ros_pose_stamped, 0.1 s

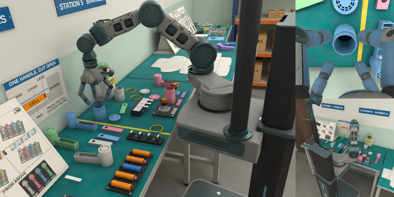R 573 148 100, 0 0 -100, 56 83 0, 65, tips 0 -42 158, 42 0 157, 0 42 157, -42 0 158. Base. Camera -200 849 592, 51 -73 -45, -84 -54 -8
pose: {position: {x: 0.5730, y: 0.1484, z: 0.0996}, orientation: {x: -0.290, y: -0.957, z: 0.001, w: 0.001}}
gripper: {position: 0.0654}
thumb: {thumb_x: 0.0000, thumb_y: -0.0420, thumb_z: 0.1576}
index: {index_x: 0.0419, index_y: 0.0000, index_z: 0.1572}
middle: {middle_x: 0.0000, middle_y: 0.0423, middle_z: 0.1573}
ring: {ring_x: -0.0419, ring_y: 0.0000, ring_z: 0.1576}
base: {forward: 0.0000, left: 0.0000, turn_left: 0.000}

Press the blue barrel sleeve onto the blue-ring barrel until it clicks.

pose: {position: {x: 0.5735, y: 0.1484, z: 0.0865}, orientation: {x: -0.290, y: -0.957, z: 0.000, w: 0.000}}
gripper: {position: 0.0652}
thumb: {thumb_x: 0.0000, thumb_y: -0.0417, thumb_z: 0.1573}
index: {index_x: 0.0416, index_y: 0.0000, index_z: 0.1573}
middle: {middle_x: 0.0000, middle_y: 0.0416, middle_z: 0.1577}
ring: {ring_x: -0.0419, ring_y: 0.0000, ring_z: 0.1574}
base: {forward: 0.0002, left: 0.0000, turn_left: 0.000}
